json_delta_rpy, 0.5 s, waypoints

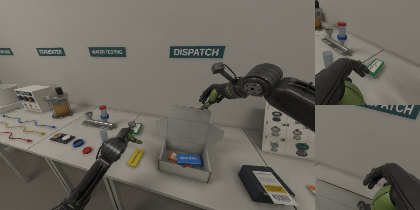R 586 -54 1131, 19 45 -88, 98 -1 21, 34, tips 15 23 124, 24 72 125, 6 72 125, -10 40 66, -21 39 59. L 525 266 917, 65 -32 -69, -53 -84 -10, 78, tips 15 0 124, 24 -93 126, 6 -93 126, -10 -40 66, -22 -39 59. Base. Camera 111 25 1341, 87 24 -44, 27 -96 0

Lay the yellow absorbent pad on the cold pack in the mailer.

{"right": {"position": {"x": -0.8, "y": -1.7, "z": -0.4}, "rotation": {"roll": 0.1, "pitch": 0.2, "yaw": -0.1}, "grip": 0.37, "thumb": {"thumb_x": -0.9, "thumb_y": -1.3, "thumb_z": 0.9}, "index": {"index_x": 0.0, "index_y": -0.4, "index_z": 1.0}, "middle": {"middle_x": 0.0, "middle_y": -0.2, "middle_z": 0.5}, "ring": {"ring_x": 0.7, "ring_y": 0.1, "ring_z": 0.3}, "little": {"little_x": 0.0, "little_y": 0.0, "little_z": -0.4}}, "left": {"position": {"x": -73.5, "y": -13.2, "z": -30.2}, "rotation": {"roll": 5.0, "pitch": 7.6, "yaw": 28.9}, "grip": 0.84, "thumb": {"thumb_x": 1.0, "thumb_y": 1.0, "thumb_z": 0.0}, "index": {"index_x": 0.0, "index_y": -0.9, "index_z": 0.0}, "middle": {"middle_x": 0.0, "middle_y": -1.0, "middle_z": 0.0}, "little": {"little_x": 0.6, "little_y": 0.0, "little_z": -0.6}}}
